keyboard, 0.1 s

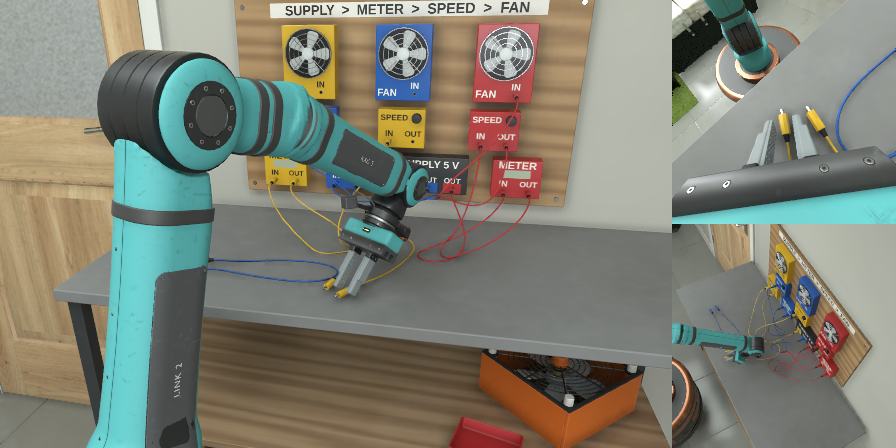R 13 480 888, -48 76 -45, -68 0 73, 24. Camera 499, -1 37 93, 100 2 0

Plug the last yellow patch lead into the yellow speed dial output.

-
